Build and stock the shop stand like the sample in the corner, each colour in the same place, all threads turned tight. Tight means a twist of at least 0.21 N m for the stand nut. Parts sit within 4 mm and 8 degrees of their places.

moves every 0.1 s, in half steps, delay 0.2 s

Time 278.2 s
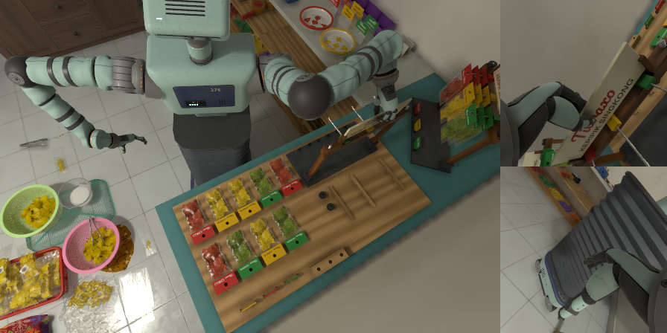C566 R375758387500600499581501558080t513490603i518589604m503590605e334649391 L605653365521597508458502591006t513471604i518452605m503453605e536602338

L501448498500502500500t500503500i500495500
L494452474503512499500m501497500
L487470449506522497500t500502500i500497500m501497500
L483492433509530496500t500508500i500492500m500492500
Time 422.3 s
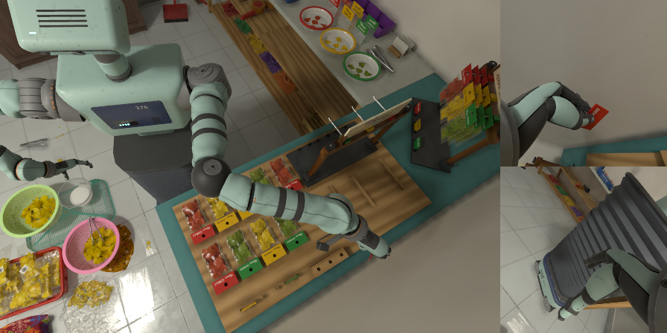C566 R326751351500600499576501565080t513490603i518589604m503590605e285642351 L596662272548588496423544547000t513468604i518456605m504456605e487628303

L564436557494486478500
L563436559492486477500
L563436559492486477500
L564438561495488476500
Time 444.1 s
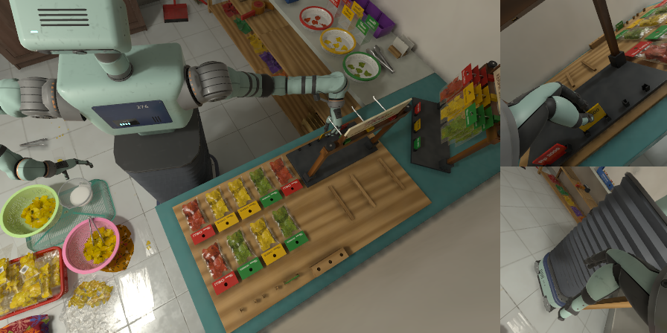C566 R327751351500600499576501565080t513490603i518589604m503590605e285642351 L590723393480597484455506589000t513466604i518454605m503455606e520692425

L500500500500500500500
hold
hold
L500508500
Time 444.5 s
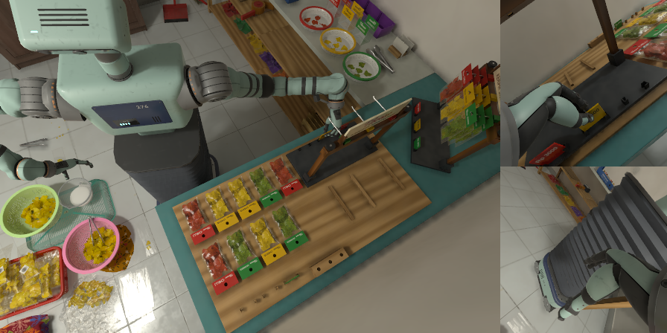C566 R327751351500600499576501565080t513490603i518589604m503590605e285642351 L590724393480597484455505589000t513466604i518454605m503455606e520692425

L499518502
L500512500500502500500
L498502499
hold
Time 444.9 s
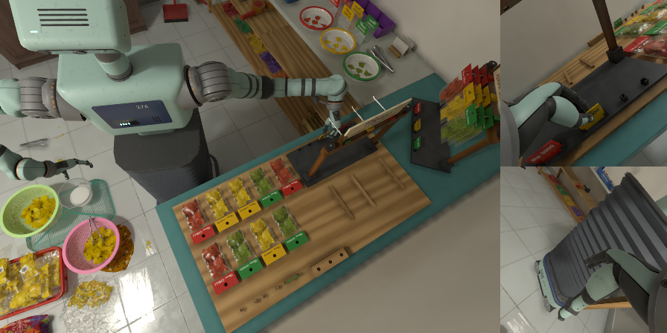C566 R327751351500600499576501565080t513490603i518589604m503590605e285642351 L590727393479597484456505589000t513466604i518454605m503455605e520693424

hold
Lt500495499i500503499m500502499
Lt500498500i500501500m500501500
Lt500501500i500499500m500499500
Li500499500m500498500
Lt500502500i500498500m500498500
L502494501t500502500i500497500m500497500
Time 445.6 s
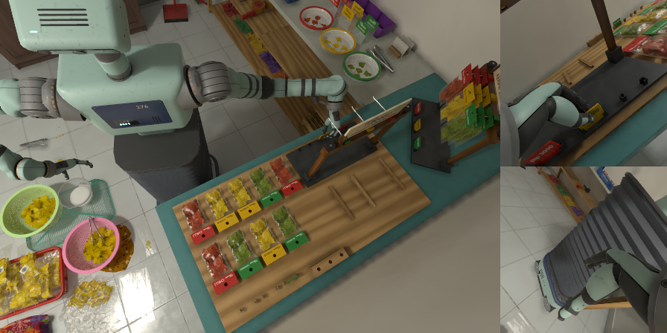C566 R326751351500600499576501565080t513490603i518589604m503590605e285642351 L590727393479597484456505590001t513468605i518453605m503454606e520693424

L500472500t500506500i500494500m500493500
L496450495t500507500i500494500m500493500
L474450481502500501500e485496519
L447464463504500500500e466510520
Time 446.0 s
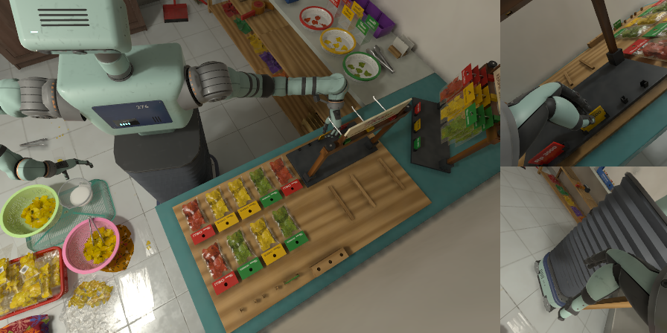C566 R327751351500600499576501565080t513490603i518589604m503590605e285642351 L590722393479597485456505590012t512472605i518448605m503448606e520691426

L429482451506502501500e453520519
L419494441505502503500e449524513
L416502437503502502500e450526507
L417502435504502500500e455524502
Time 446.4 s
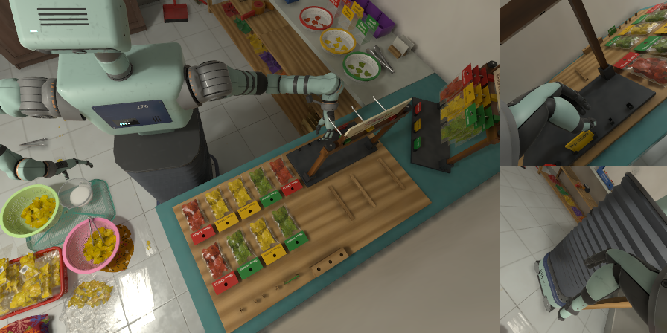C566 R326751351500600499576501565080t513490603i518589604m503590605e285642351 L573717381479597490456500590017t512475605i518446605m503446606e511695430

L420502430506500501500e465522497
L425500426e475520491
L433500419503502502500e489520482
L441498412504502500500e504520472
